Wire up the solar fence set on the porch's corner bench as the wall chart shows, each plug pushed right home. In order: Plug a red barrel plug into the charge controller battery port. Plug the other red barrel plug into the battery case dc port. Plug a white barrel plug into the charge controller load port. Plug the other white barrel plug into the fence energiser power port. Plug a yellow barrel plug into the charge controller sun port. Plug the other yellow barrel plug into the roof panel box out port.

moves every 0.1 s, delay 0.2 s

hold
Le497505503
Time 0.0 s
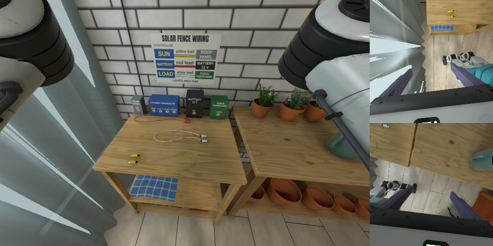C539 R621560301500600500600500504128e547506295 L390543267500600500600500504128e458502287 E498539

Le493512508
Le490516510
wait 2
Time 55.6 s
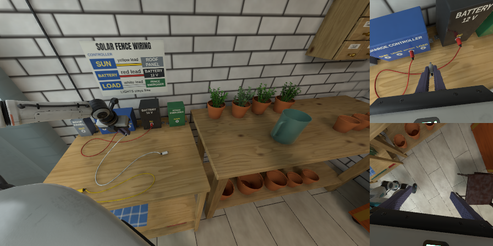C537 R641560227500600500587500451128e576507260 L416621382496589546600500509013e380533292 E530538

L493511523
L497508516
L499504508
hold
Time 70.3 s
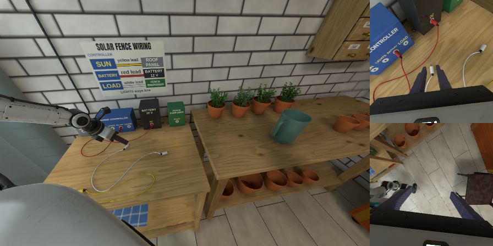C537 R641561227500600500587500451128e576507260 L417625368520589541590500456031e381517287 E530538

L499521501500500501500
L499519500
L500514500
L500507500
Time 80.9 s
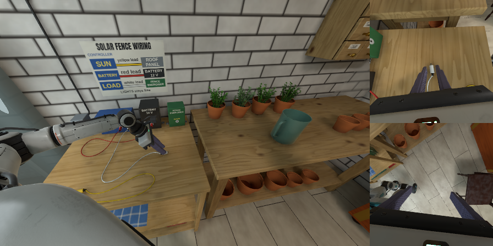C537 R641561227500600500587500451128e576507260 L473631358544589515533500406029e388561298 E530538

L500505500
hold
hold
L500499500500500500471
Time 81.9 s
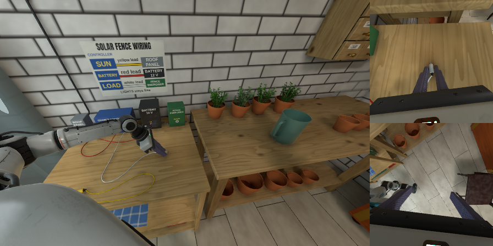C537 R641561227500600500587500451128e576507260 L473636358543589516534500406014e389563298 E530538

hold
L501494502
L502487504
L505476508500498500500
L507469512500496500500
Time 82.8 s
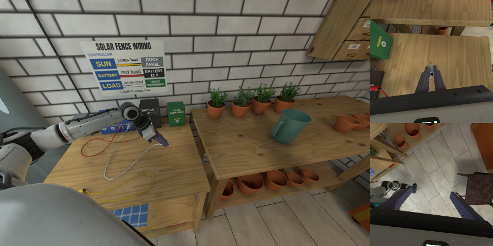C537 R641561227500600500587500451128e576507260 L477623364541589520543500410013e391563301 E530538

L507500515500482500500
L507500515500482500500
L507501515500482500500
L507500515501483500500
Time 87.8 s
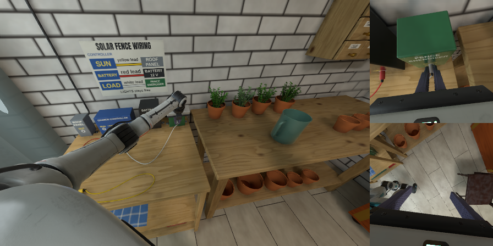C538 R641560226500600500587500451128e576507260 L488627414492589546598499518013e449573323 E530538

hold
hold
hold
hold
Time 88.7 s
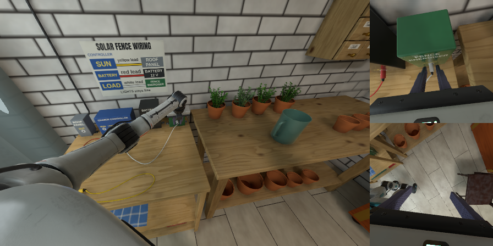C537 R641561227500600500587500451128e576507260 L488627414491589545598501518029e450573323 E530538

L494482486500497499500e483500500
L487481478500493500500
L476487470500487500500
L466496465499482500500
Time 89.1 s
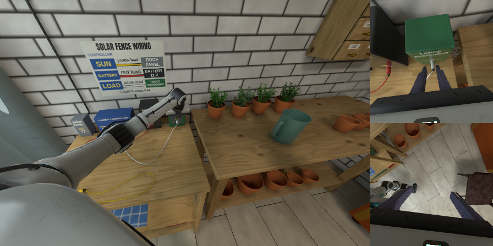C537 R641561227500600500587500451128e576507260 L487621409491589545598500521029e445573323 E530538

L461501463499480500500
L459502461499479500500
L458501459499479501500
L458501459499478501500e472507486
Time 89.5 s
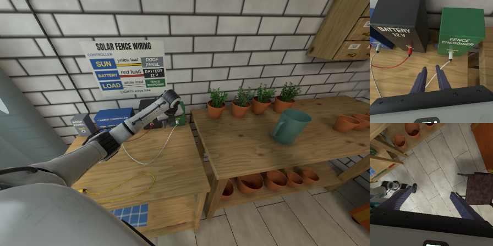C537 R641561227500600500587500451128e576507260 L472619393480589541589499546029e433579319 E530538

L458501459499478500500e472505485
L459501460499478500500e466494488
L459501459499478501500e457476493
L458501458499478501500e455467493
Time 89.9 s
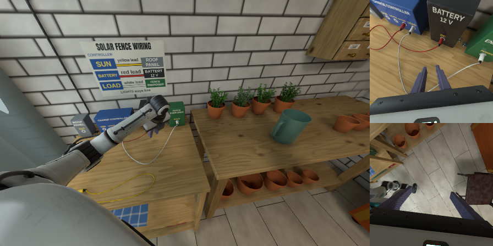C537 R641561227500600500587500451128e576507260 L454619375468589533569499572029e420583312 E530538

L458501458499478500500e459469489
L459501458499479500500e463469486
L460500458499479500500e465461485
L460500458498478500500e466455483
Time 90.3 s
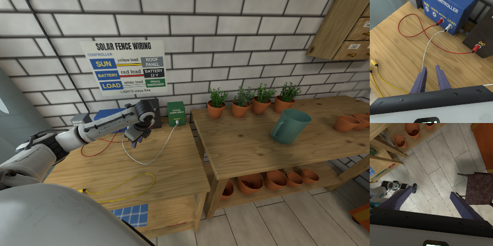C537 R641560227500600500587500451128e576507260 L436619356459589521543499590029e401570307 E530538

L460501458498478500500e469452480
L460501458499478500500
L461500458499478500500
L462500458499479499500
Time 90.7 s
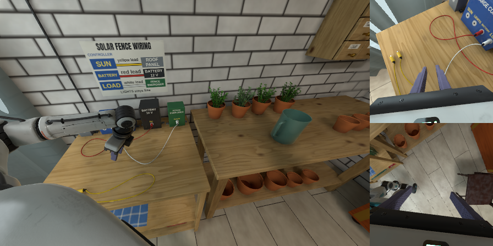C538 R641561227500600500587500451128e576507260 L419619338454589506512499599029e386551299 E530538

L463500459499479499500
L465501462499481500500
L469507467500486500500
L474511472500490500500
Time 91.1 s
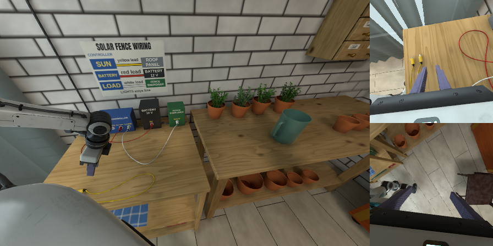C537 R641561227500600500587500451128e576507260 L402620319455589491480500598029e380522289 E530538

L482511481
L489510489
L495506495
hold
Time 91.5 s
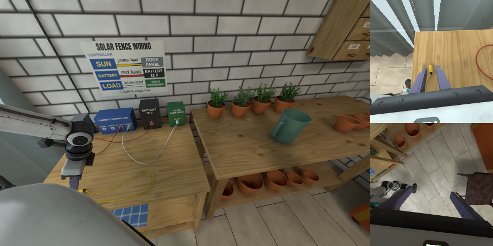C537 R641561227500600500587500451128e576507260 L392624309456589486468500595029e382511284 E530538

L500500500500499500500
hold
hold
hold
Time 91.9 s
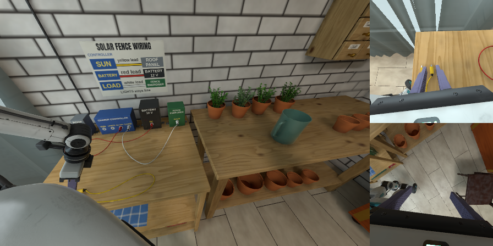C537 R641561227500600500587500451128e576507260 L391625308456589485467500595029e382510284 E530538

hold
L501505500500502499500
L501511500
L501518499499502500500
L500521499499503501500
L500519499500502500500
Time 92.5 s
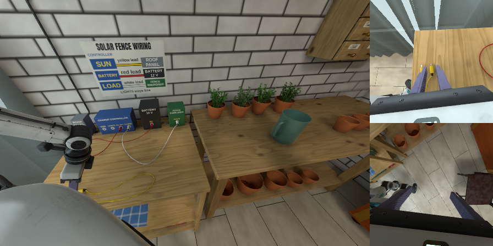C537 R641561227500600500587500451128e576507260 L391627308457589486469500595029e381512285 E530538

L500514500
L500508500
hold
hold
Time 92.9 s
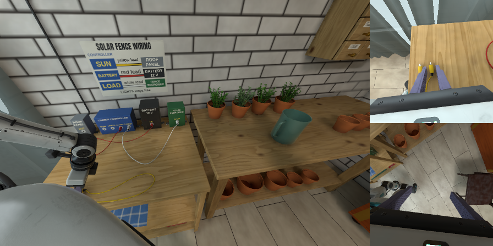C537 R641561227500600500587500451128e576507260 L391636307456589486472501596029e381519288 E530538

L501500500500500500471
hold
L500500500
hold
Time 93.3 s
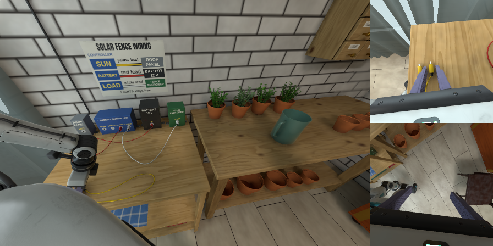C537 R641561227500600500587500451128e576507260 L391636307456589487472501596029e381519288 E530538

hold
hold
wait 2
L499494502
L498487505
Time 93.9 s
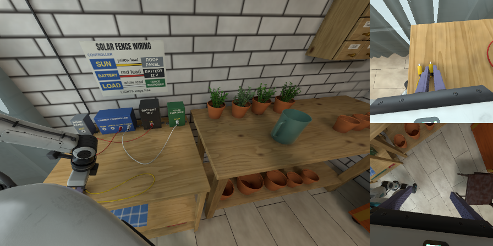C537 R641561227500600500587500451128e576507260 L391636307456589487472501596013e381519288 E530538

L497476511501501500500
L496468516501503500500
L494471521500508500500
L493480525499513501500
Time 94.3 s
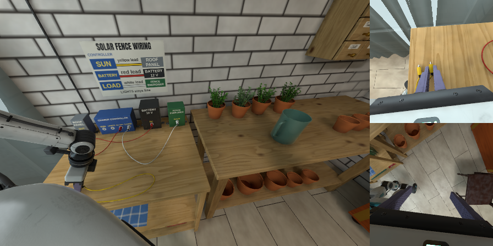C538 R641561227500600500587500451128e576507260 L391630310456589488472500596013e381515286 E530538

L493491525499516501500
L493498524500518500500
L494500524501518500500
L495500523501518500500
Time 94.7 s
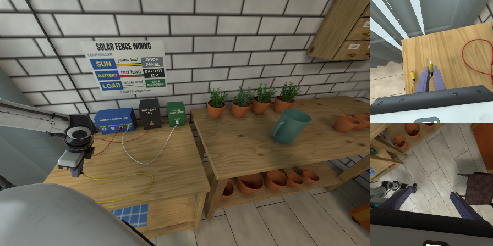C537 R641561227500600500587500451128e576507260 L388621320454589495490501599013e382510283 E530538

L495500523500518500500
L494500523500518500500
L494501523500518500500
L495501523501517500500
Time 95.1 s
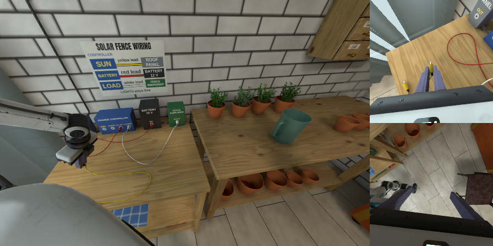C537 R641561227500600500587500451128e576507260 L385621331455589508518500598013e382509283 E530538

L496500523501517500500
L496500522500518500500
L495500522500518500500
L495500523500518500500
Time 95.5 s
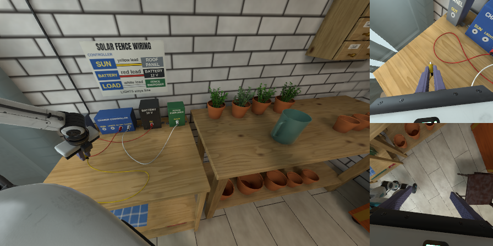C537 R641561227500600500587500451128e576507260 L383621341459589520544500590013e383508283 E530538

L496500523500518500500
L496501522501518500500
L496501522501518500500
L496500522500518500500
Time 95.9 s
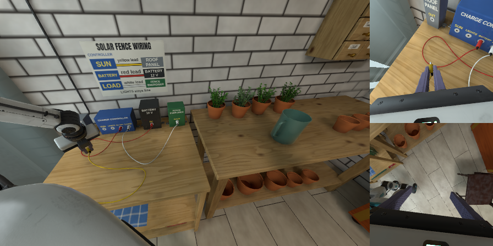C537 R641561227500600500587500451128e576507260 L381622351466589531567500574013e383507283 E530538

L496500521500518500500
L496500521500518500500
L496501521500517500500
L497501523500517500500
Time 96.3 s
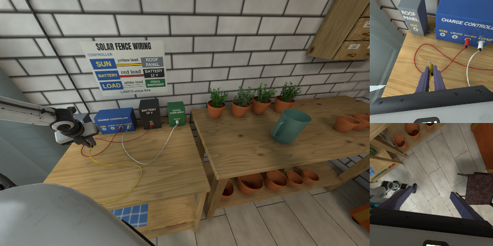C537 R641561227500600500587500451128e576507260 L379622361476589539585500552013e383508284 E530538

L496502526500517501500
L495504529501515501500
L494507531501510500500
L494509531500505500500
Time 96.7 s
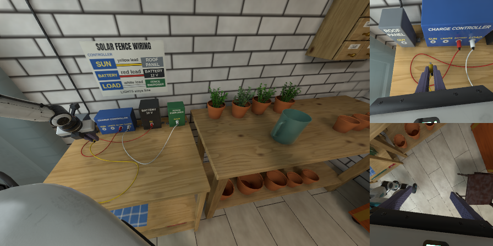C537 R641561227500600500587500451128e576507260 L377623371487589544596500528013e383512287 E530538

L496508524500502501500
L497505515
L497502507
hold
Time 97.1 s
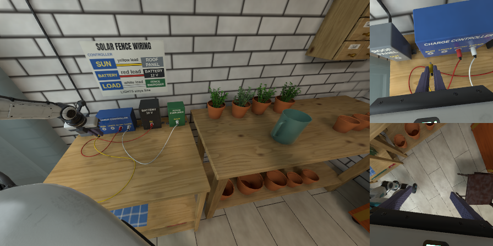C538 R641561227500600500587500451128e576507260 L375626384492589545598500519013e380526290 E530538

hold
hold
hold
hold
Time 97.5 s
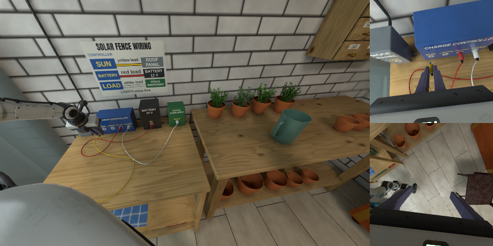C537 R641561227500600500587500451128e576507260 L374627386491589545598501519013e380528291 E530538

hold
L502500506500501499500
L502500511
L501500512
L500500511
L498499511
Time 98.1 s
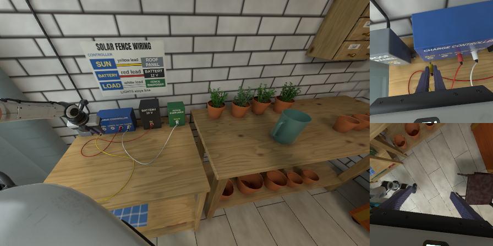C537 R641561227500600500587500451128e576507260 L375627388492589545598500518013e380531292 E530538

L498500511
L498500512
L498500513
hold
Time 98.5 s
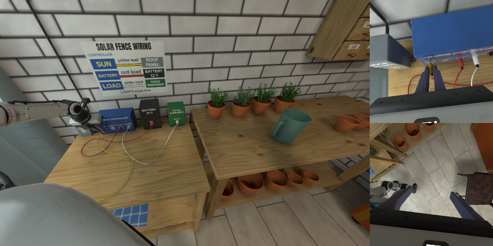C537 R641561227500600500587500451128e576507261 L374627393492589544598500518013e381537294 E530538

hold
hold
L499500505
L500500503
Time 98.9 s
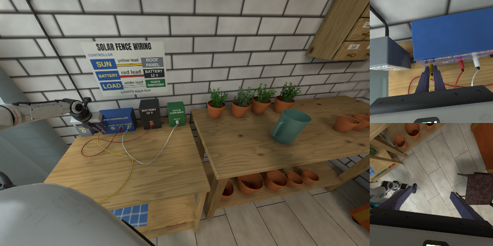C537 R641561227500600500587500451128e576507261 L374627394492590544598500518013e381539295 E530538

L500500500
L501500498
hold
hold
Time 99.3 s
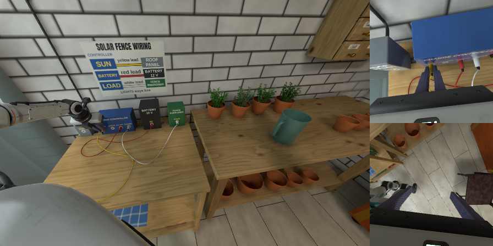C537 R641561227500600500587500451128e576507260 L374627393492589545598500518013e381537294 E530538

L501499498
hold
hold
L501499498499500500516
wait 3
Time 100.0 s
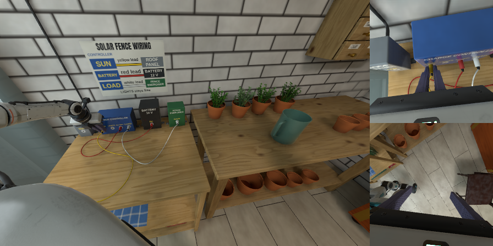C538 R641561227500600500587500451128e576507260 L374627393492589545598500518013e381537294 E530538

hold
L500501499
hold
hold
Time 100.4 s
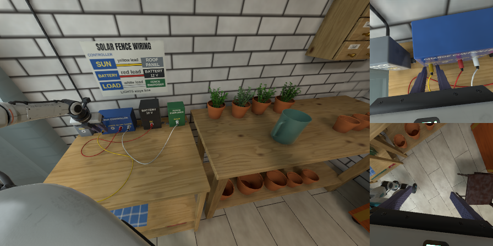C537 R641561227500600500587500451128e576507260 L374627393492589545598500518029e381536294 E530538

hold
L500495498
L501488494500499500500
L502481487500497500500
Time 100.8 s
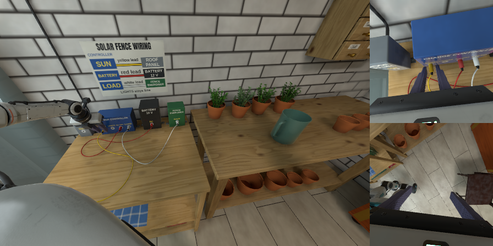C537 R641561227500600500587500451128e576507260 L374627393492589545598500518029e381536294 E530538

L504479480500494500500
L505487473500488500500
L505496469500482500500
L506500467500480499500
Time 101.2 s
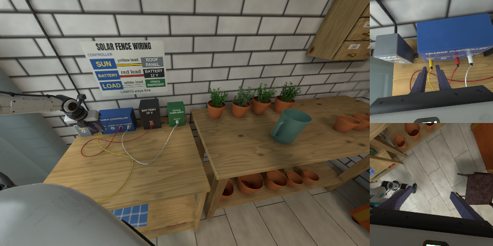C537 R641561227500600500587500451128e576507260 L376619386488589545597500525029e380525290 E530538

L506501466500479499500
L506501465499479499500
L506501465499479500500
L506501465500479500500
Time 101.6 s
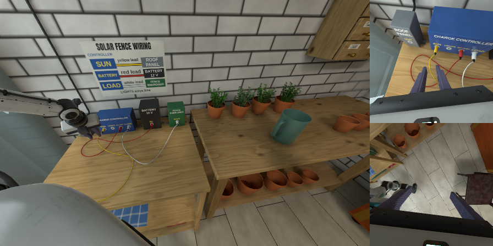C537 R641561227500600500587500451128e576507260 L378619371476589539585500553029e383512288 E530538

L506501464500479499500
L506500464500478499500
L507501465500478500500
L507501465499479500500
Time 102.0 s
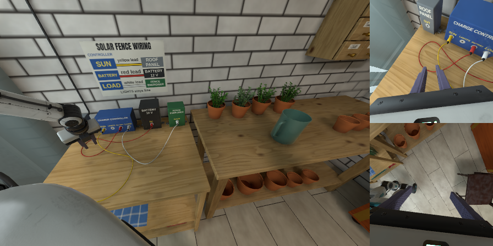C537 R641561227500600500587500451128e576507260 L381619355465589530563499577029e384507285 E530538

L507501464499479500500
L508501464499479500500
L508501464500479500500
L508501464500479500500
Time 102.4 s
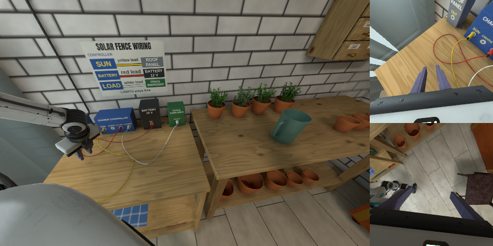C537 R641561227500600500587500451128e576507260 L384619339457589516535500594029e384505284 E530538

L508500464499480500500
L508500463499479499500
L508501463500479500500
L508502464500480500500
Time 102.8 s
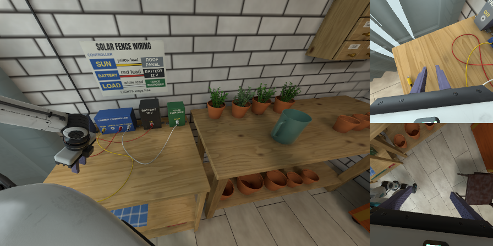C537 R641561227500600500587500451128e576507260 L388619322454589502503500600029e384505283 E530538

L509503465499481500500
L508507467499485500500
L507512471499490500500e496507501
L504512478500495500500e486519491
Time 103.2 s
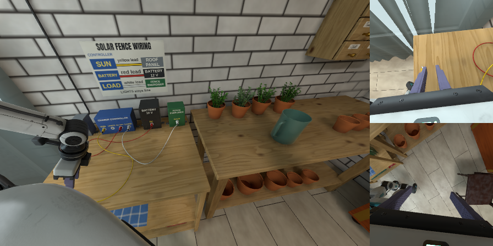C537 R641561227500600500587500451128e576507260 L392620307455589488474500596029e384504282 E530538

L503510487e480529484
L503506495e487522490
Le496508497
L501500500
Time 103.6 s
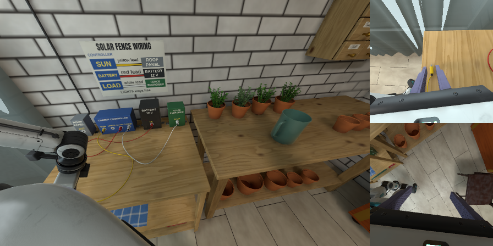C537 R641561227500600500587500451128e576507260 L394625298457589485467499594029e379512279 E530538

hold
hold
hold
hold
L500505499499501499500
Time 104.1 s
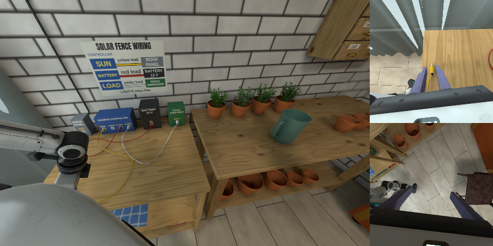C537 R641560227500600500587500451128e576507260 L394625298456589485467500594029e378514278 E530538

L499511499499503499500e497509502
L498517499500503500500e494519501
L499521500500503500500e493525501
L499520499500502500500e494525499
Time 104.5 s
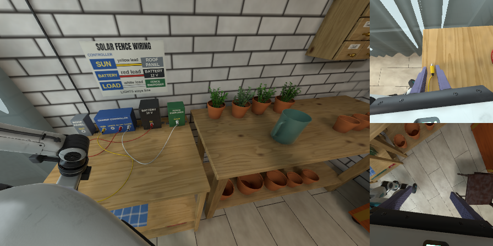C537 R641561227500600500587500451128e576507260 L394629298457589486470501595029e377516278 E530538

L500515500e495520498
L500507500
hold
hold
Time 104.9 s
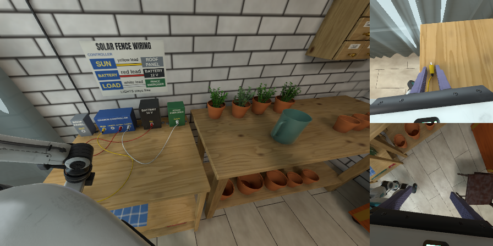C537 R641560227500600500587500451128e576507260 L394636298456589487472501596029e375526278 E530538

L501500500500500500471
hold
hold
hold
hold
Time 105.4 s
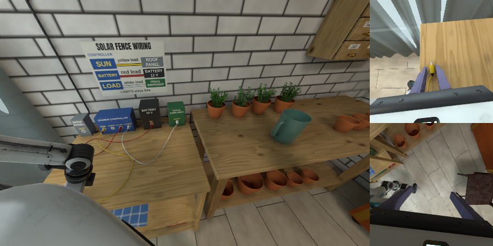C537 R641561227500600500587500451128e576507260 L394636298456589487472501596029e375527278 E530538

hold
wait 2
L498494502
L496487505501500500500
L493476509501501500500
